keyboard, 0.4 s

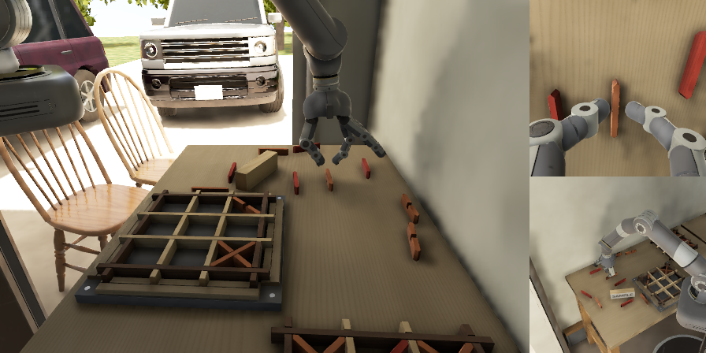R 156 332 781, 9 100 0, 99 -9 -5, 17, tips 0 -22 176, 30 125 157, 0 19 178, -30 124 157. Base. Camera 396, -1 44 90, 100 3 0

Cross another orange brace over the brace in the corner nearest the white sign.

> a1 f29 s7 x2
